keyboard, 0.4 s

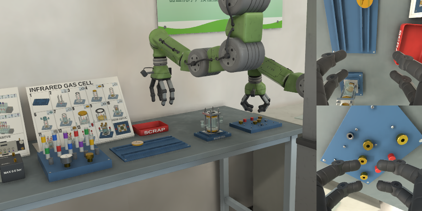R 440 391 1563, 9 97 23, -93 0 37, 22, tips 19 -20 131, 18 19 130, -18 19 130, -18 -19 131. L 1 288 1420, 0 100 0, -45 0 89, 74, tips 19 45 146, 18 -45 147, -18 -45 146, -18 45 146. Base. Camera 467, -1 21 98, 100 5 0

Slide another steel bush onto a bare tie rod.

R> d56 f33 w21 i1 e20 l1 x1
